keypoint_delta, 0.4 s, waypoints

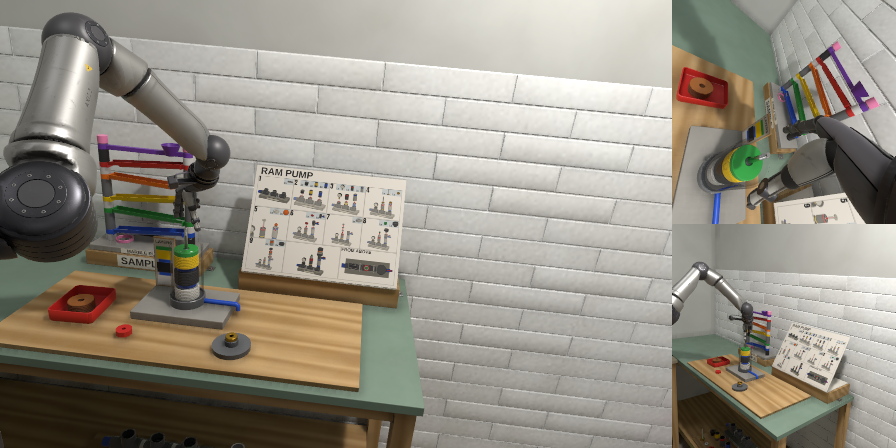R -308 364 944, -1 100 1, -67 -1 75, 81, tips 13 -10 103, 19 88 105, 6 89 106, -9 34 54. Base. Camera 611, 3 34 94, 100 -9 0

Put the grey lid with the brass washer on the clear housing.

R549493447480499508521500492t500513501i501485501m499489500r500500500 B500500500
